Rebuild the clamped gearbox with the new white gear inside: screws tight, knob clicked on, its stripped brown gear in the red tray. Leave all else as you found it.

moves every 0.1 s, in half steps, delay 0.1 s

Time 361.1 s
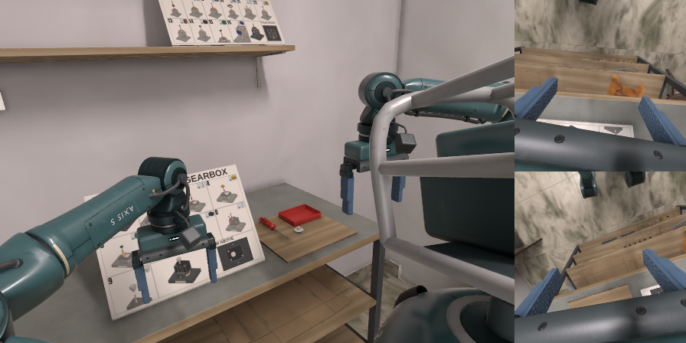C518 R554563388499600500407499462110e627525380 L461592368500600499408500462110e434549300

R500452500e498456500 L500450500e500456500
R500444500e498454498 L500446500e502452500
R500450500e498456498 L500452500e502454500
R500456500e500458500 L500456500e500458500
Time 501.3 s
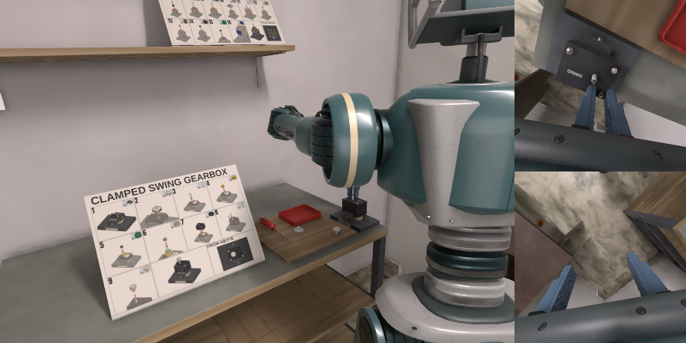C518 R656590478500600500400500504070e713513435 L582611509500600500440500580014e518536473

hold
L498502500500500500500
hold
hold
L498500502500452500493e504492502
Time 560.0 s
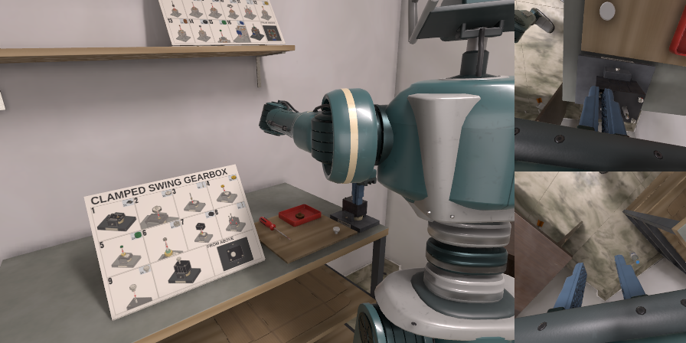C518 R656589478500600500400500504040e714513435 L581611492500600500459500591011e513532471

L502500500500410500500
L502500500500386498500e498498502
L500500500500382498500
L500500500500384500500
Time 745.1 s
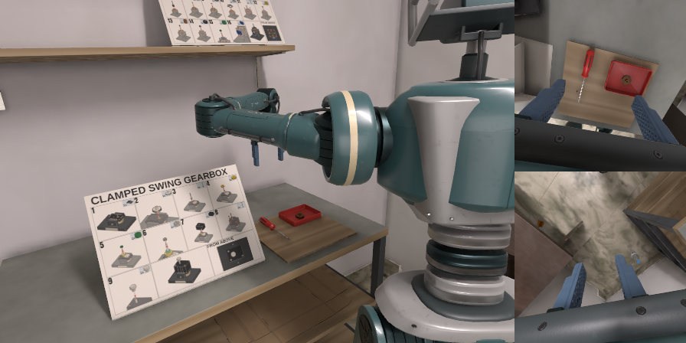C518 R656589478500600500400500505041e716524434 L513574505499600500588501547091e474524441

L554494472500522500500
L531498486
hold
hold
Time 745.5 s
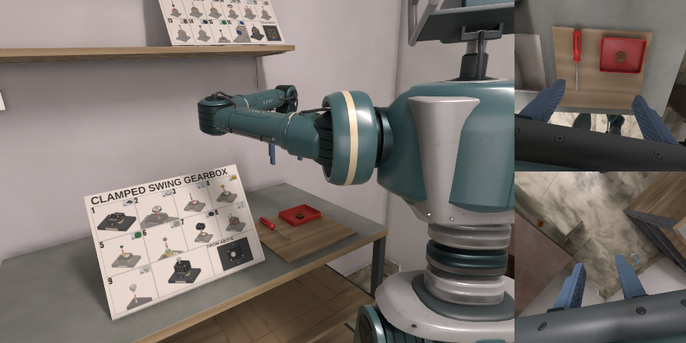C518 R656589478500600500400500505041e716524434 L523573500499600500594501535091e475523443

L498500500
hold
hold
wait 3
L498502500
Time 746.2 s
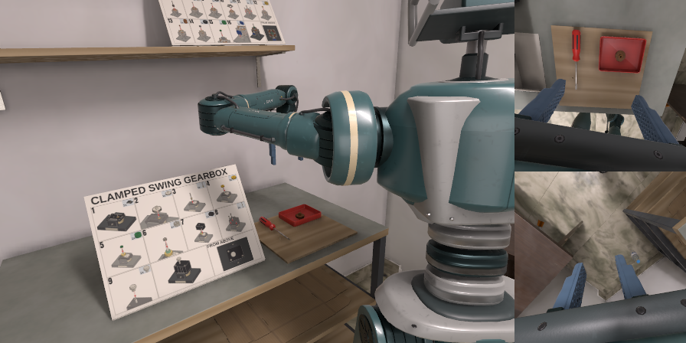C518 R656589478500600500400500505041e716524434 L523573500499600500593501536091e475523443

L498504502
hold
L500500500500502500500
hold
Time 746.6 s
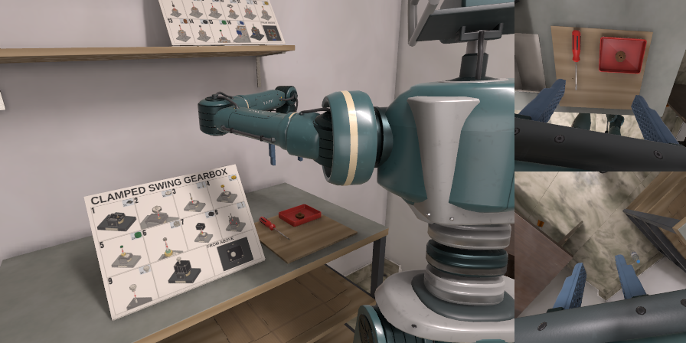C518 R656589478500600500400500505041e716524434 L523573500499600500594500535091e475523443

L500500500
hold
hold
hold
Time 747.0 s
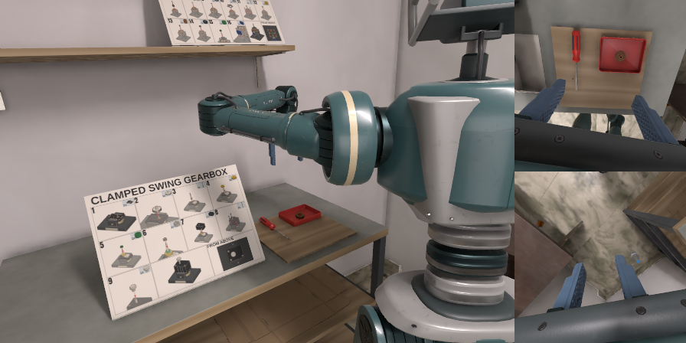C518 R656589478500600500400500505041e716524434 L523573500499600500594500535091e474523443

hold
hold
hold
hold
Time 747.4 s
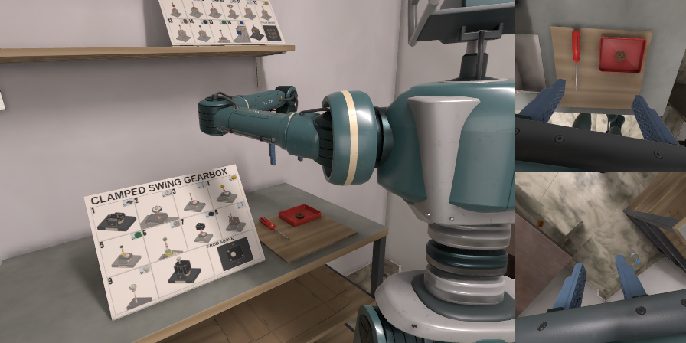C518 R656589478500600500400500505041e716524434 L523573500499600500594500535091e474523443

done
